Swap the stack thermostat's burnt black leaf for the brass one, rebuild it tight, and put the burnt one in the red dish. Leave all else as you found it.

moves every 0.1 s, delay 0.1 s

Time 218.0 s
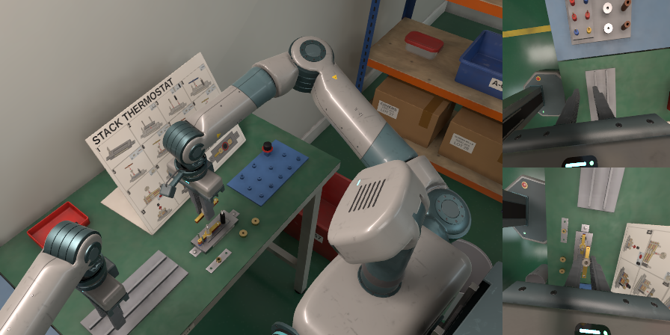C548 R469737422507599508422500563018e531661469 L426731352501600500421501561033e402677271

hold
hold
hold
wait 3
R503499501 L502499501
L503499502
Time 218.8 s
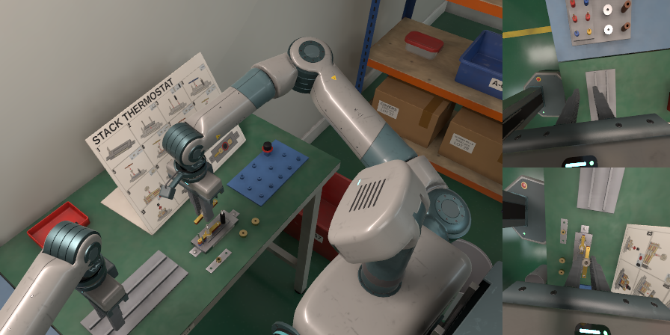C548 R468738422506600507422500563018e530661469 L426731351501600500420501561033e402677271

hold
hold
hold
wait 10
R502500499
R502501495
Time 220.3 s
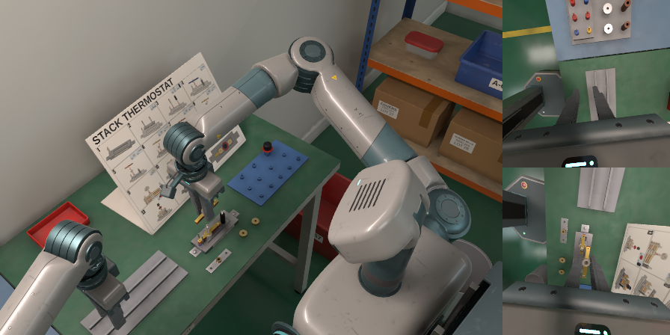C548 R469738422506600508422500563018e531661469 L427731352501600500420501561033e402676272

R502503490
R502505486
R502506485
R502508490
R502510495
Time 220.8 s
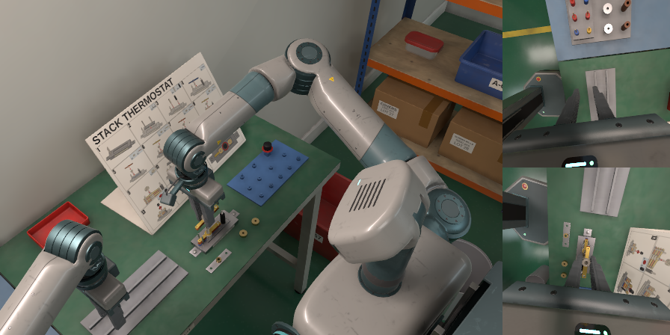C548 R469740417506599508422500563018e528662467 L426731352501600500420501561033e402676272

R501511498
R501510499
R501508500
R501506500
hold
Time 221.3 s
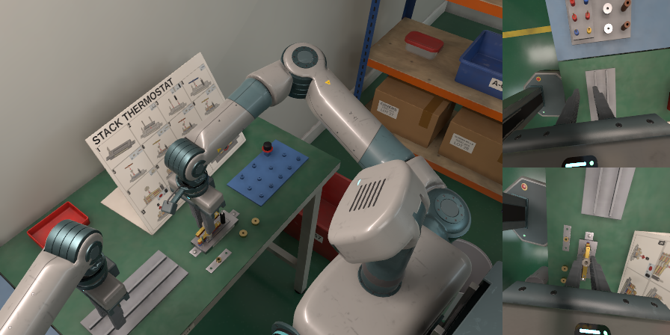C548 R469744416507599508422500563018e527664468 L426731352501600500420501561033e402676272

R501502500
R502500500
R502500501
R503500501
R503500502
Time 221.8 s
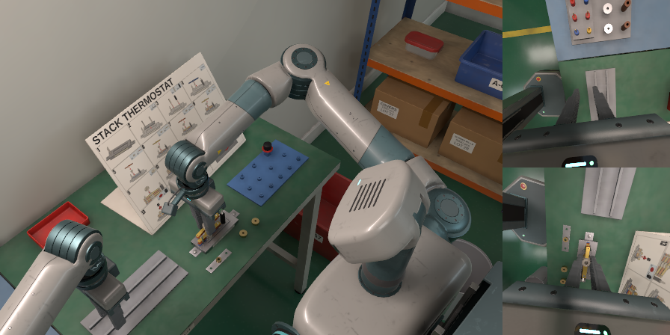C548 R469745417506600508422500563018e527665468 L427731352501600500420501561033e402676272

hold
R503501502
R502500500
R501500499
R501500499499499501500
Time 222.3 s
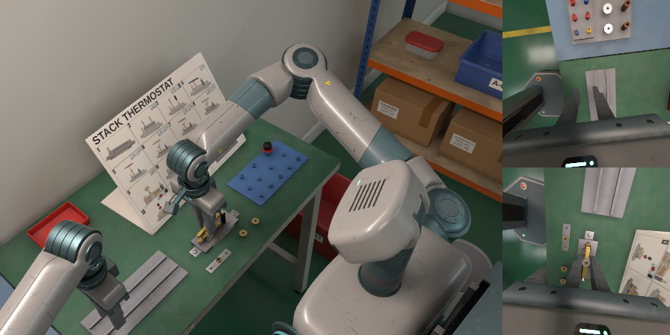C548 R470746417506600507422500563018e527665468 L426731352501600500420501561033e402676272

R500501499497499503500
hold
hold
hold
hold
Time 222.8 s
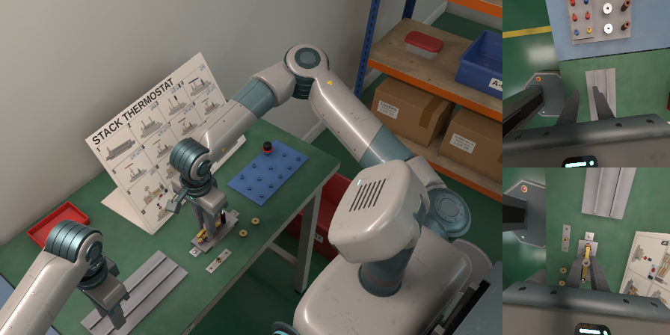C548 R469746417504600505422500562018e529666470 L427731352501600500420501561033e402676272

hold
hold
R502500501499500501500
R502500501498500502500
R502501501
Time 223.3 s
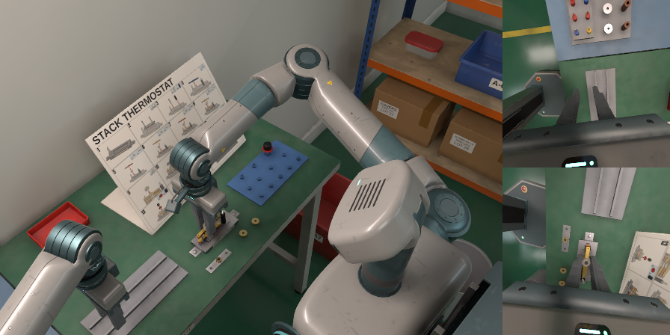C548 R469746417504600504422500562018e530667471 L426731352501600500420501561033e402676272

R502502500
R502502500
R501502500
R501501500
hold
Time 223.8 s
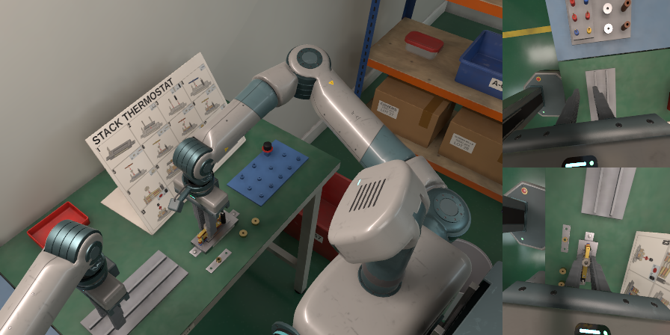C548 R469747417502600503422500562018e530668471 L426731352501600500420501561033e402676272

hold
hold
R502500500498500501500
R502501500497500502500
R502502500
R501503500
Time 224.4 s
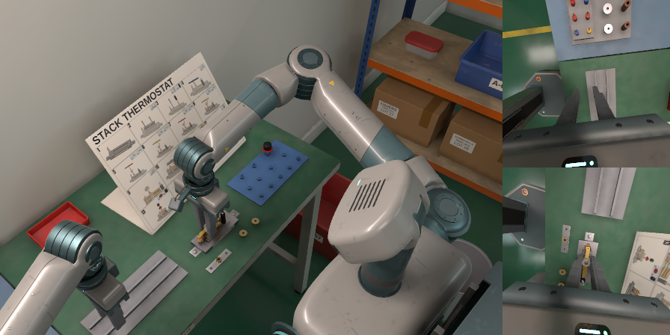C548 R470748417502600501422500562018e531669472 L426731352501600500420501561033e402676272

R501503500
R501503500
hold
hold
hold
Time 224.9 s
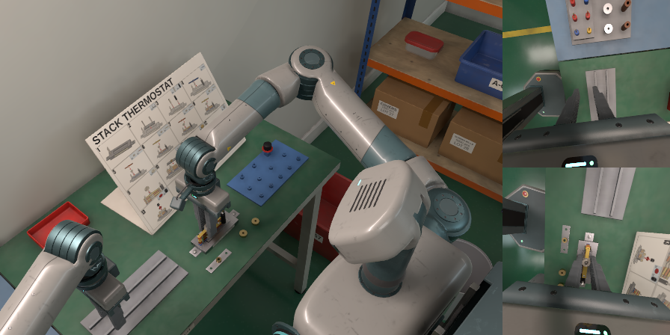C548 R469748417501600500422500562018e532669473 L427731352501600500420501561033e402676272

R501500500
R502499500
hold
R501498499
R500498498
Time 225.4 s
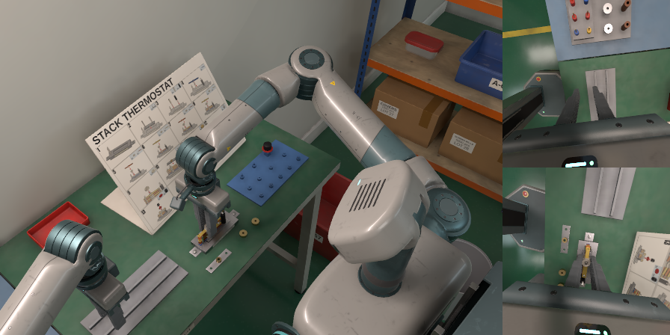C548 R470748417501600500422500562018e532669473 L426731352501600500420501561033e402677272

R499498497
R499499497
hold
R500500499
R501501499
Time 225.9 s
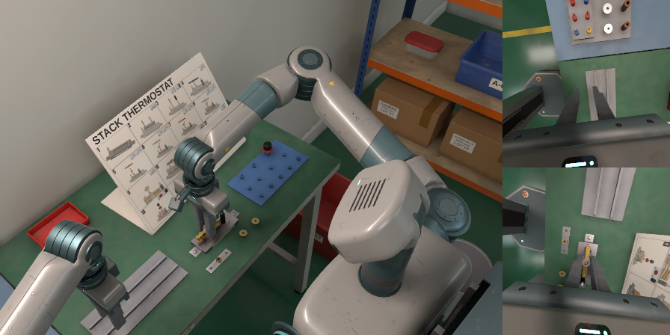C548 R469748416501600501422500562018e531669472 L427731352501600500420501561033e402676272

R501502499
R501503499499500501500
hold
hold
hold
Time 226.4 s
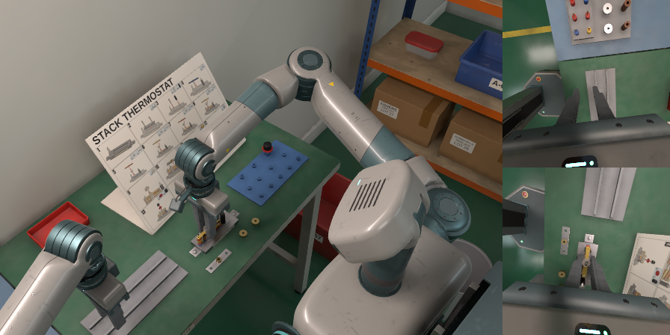C548 R469749416501600500422500562018e531670473 L427731352501600500420501561033e402677272

R502501501
R503502502499500501500
hold
R502500501500500501514
hold
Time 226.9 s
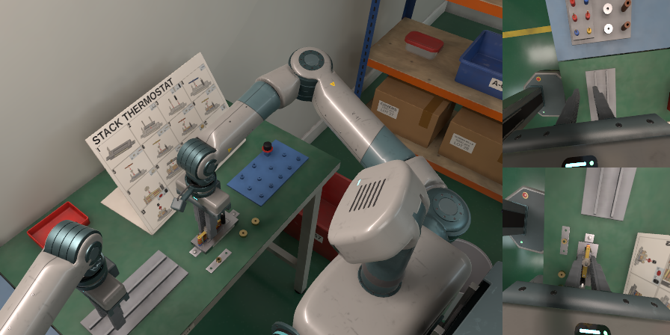C548 R469750417500600499422500562032e532671474 L427731352501600500420501561033e402676272

hold
hold
R502498500
R502491500
R502483499
R504473493
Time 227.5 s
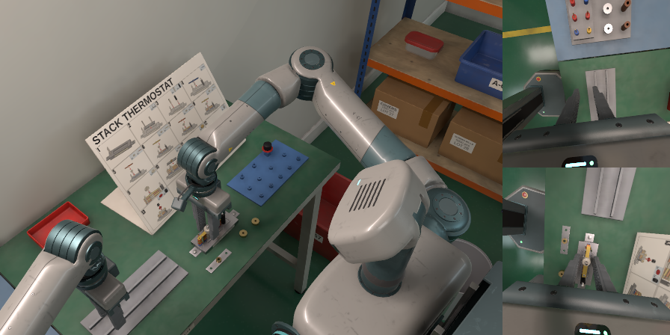C548 R469748417499600500422500562032e533669473 L426731352501600500420501561033e402676272

R508470484e499478492
R514478469
R519494458500501499500
R518517461
R513532472
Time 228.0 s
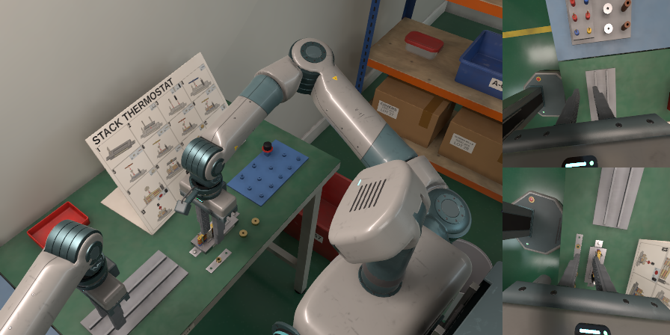C548 R475742404500600500422500563032e529663469 L427731352501600500420501561033e402676272

R508534486500501500500
R504526494
R502515498
R501508500
R501503500
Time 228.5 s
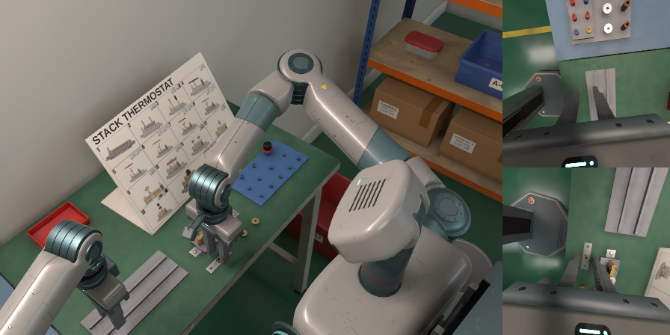C548 R476752401500600500423500563032e525668468 L427731352501600500420501561033e402676272

R501502500
hold
hold
hold
R501503499
R501508499
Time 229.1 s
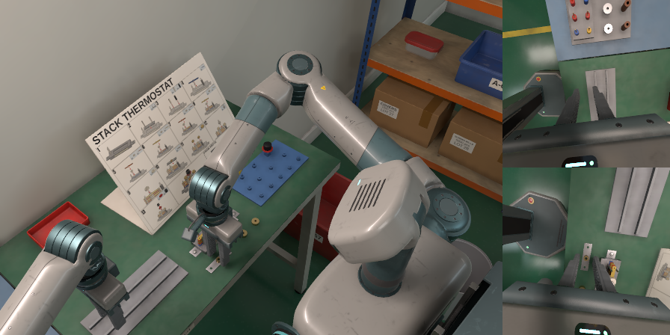C548 R476753401500600500423500563032e525669468 L427731352501600500420501561033e402676272

R501510499500501500500
R501510500
hold
hold
R502500500
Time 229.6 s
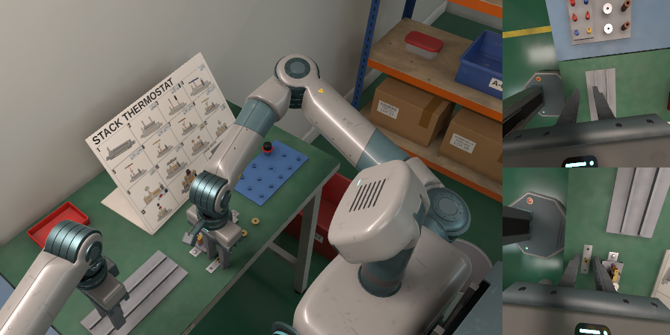C548 R476757400500600500423500564032e524672468 L427731352501600500420501561033e402676272

R502500500500500500478
hold
hold
hold
R502495500
R502486500
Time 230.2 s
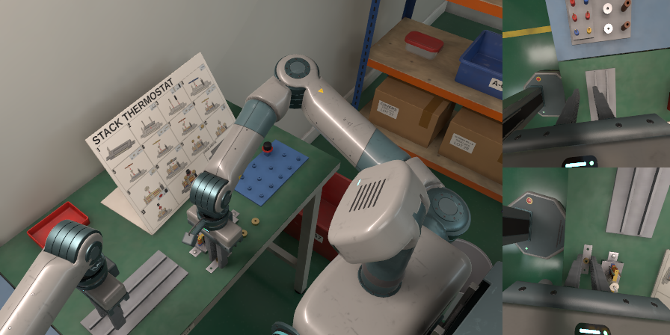C548 R476757400500600500423500564019e524672468 L426731352501600500420501561033e402676272

R501472500e505483499
R501459500e508474498
R500454507500499500500e512474500
R499458521e520479507
R497470537e526490514
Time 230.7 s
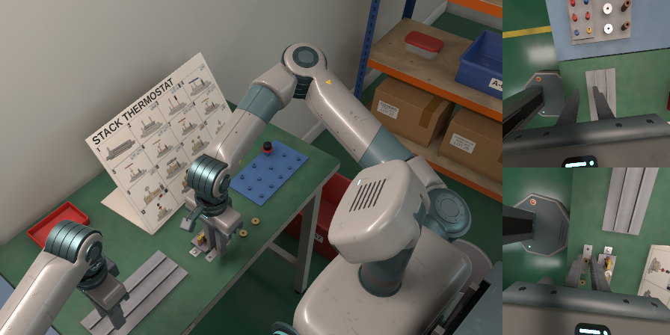C548 R476741403500600500423500564019e529662468 L427731352501600500420501561033e402676272

R496484550e529500519
R496495549
R497502537
R499505522
R500504511
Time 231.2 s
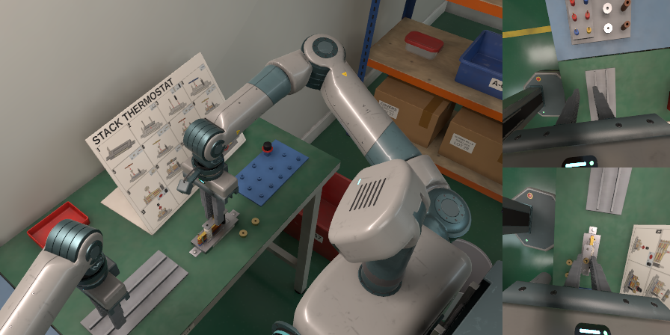C548 R474739421500600500423501564019e539664475 L427731352501600500420501561033e402676272

R500502506
hold
hold
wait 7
R501502500500499500500
R501504500
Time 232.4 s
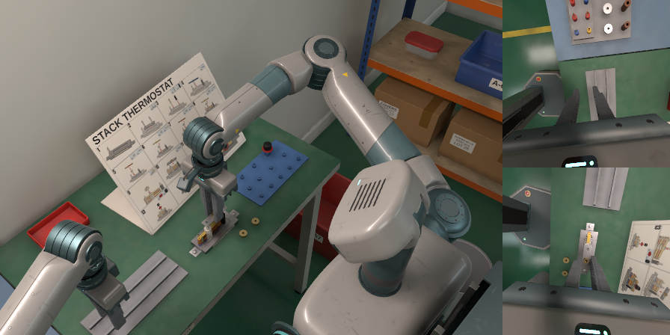C548 R474739422500600500423500563019e539664476 L427731352501600500420501561033e402676272

R501506500
R501506500
R501506499
R502505499
hold
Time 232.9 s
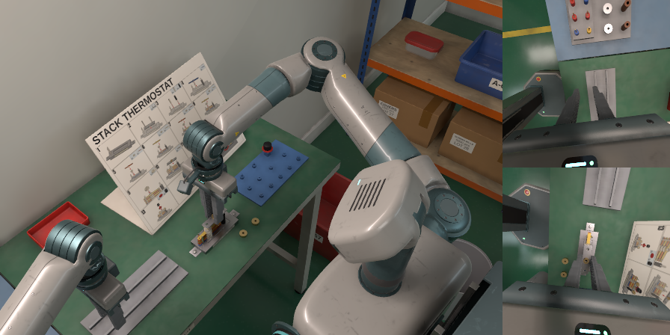C548 R473742422500600500422500563019e538666476 L427731352501600500420501561033e402676272

R502501500
hold
hold
R501502500
R501504500
R501506500
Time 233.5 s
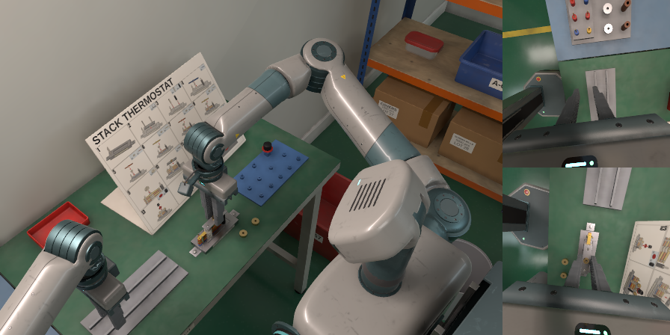C548 R474743422500600500422500563019e538667476 L427731352501600500420501561033e402676272

R501505500
R501503500
hold
hold
hold
R502500500500500501511
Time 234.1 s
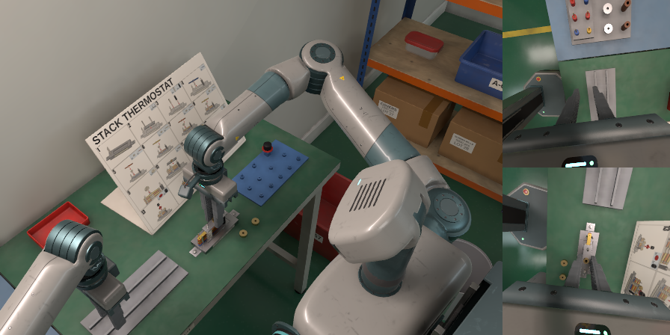C548 R473745422500600500422500563019e538668476 L427731352501600500420501561033e402676272

hold
hold
hold
R501498500
R501493500
R501488500
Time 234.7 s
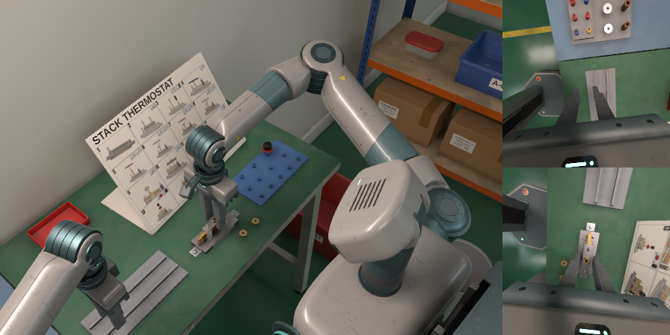C548 R474745422500600500422500563030e538668477 L427731352501600500420501561033e402676272

R503483500
R505482499500498500500
R510486498500489500500
R515492497500477500500
R518497497500461500500e508506506
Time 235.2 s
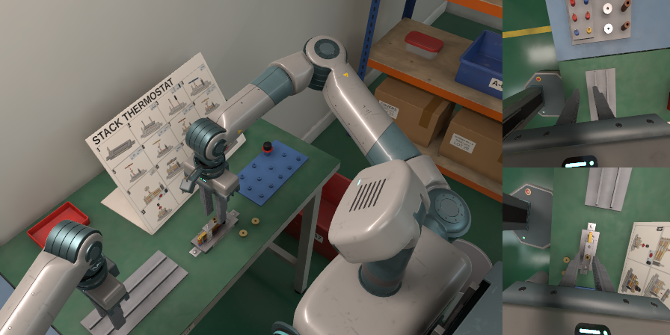C548 R475739422500600500418500557030e541665477 L427731352501600500420501561033e402676272

R520498497500448500500e508509507
R520499496500440500500e508511507
R521500496500437500500e508514508
R520501496500436499500e506515507
R520502497500436499500e506516507
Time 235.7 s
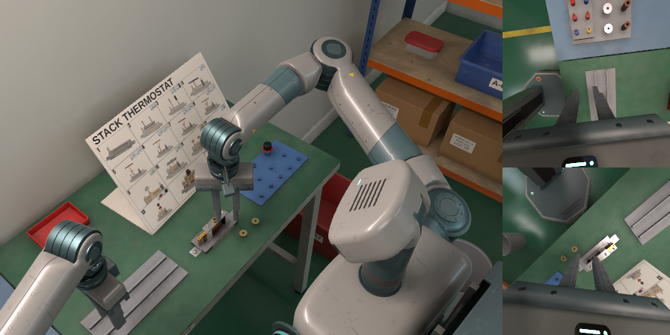C548 R484739420499600500402499479030e545669480 L427731352501600500420501561033e402676272

R518506497500436500500e506518507
R516509497500436500500e505520507
R513513497500436500500e503521506
R510515498500436500500e500523504
R506517499500436500500e500523504
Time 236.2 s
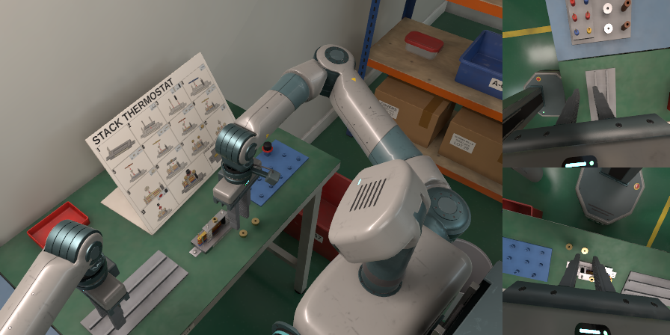C548 R490743419500600500463500407030e547678483 L427731352501600500420501561033e402676272

R503517500500439500500
R502516500500451500500
R502513500500466500500
R501509500500479500500
R501506500500487500500
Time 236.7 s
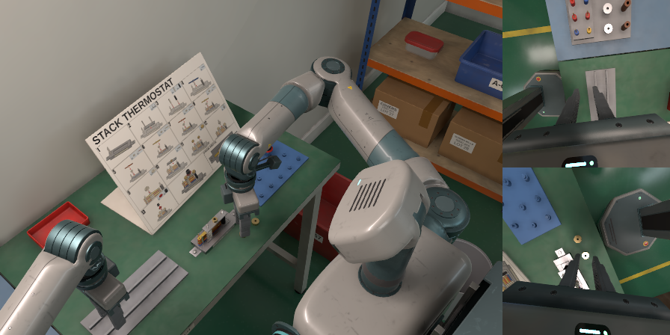C548 R491750419500600500537500407030e546686484 L426731352501600500420501561033e402677272

R501503500500492500500
R501502500
R502501500500498500500
hold
hold
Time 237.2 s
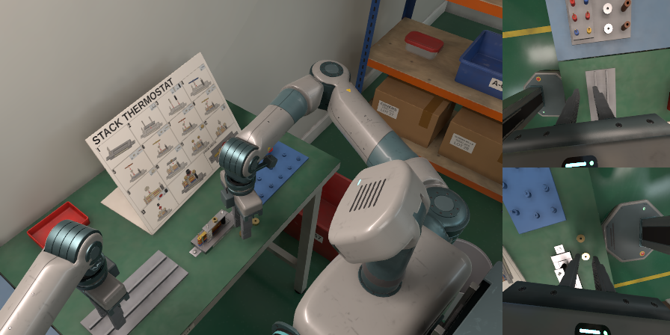C548 R491751419500600500546500411030e546687484 L427731352501600500420501561033e402677272

R501499500
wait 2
R502503501
R504508502
R504511503
R503510502
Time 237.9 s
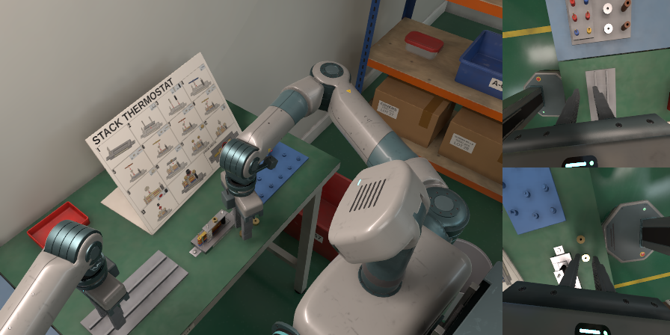C548 R492754420500600500546500411030e547689484 L427731352501600500420501561033e402677272

R502506500
hold
hold
R501500500
R501500500500500501480
hold
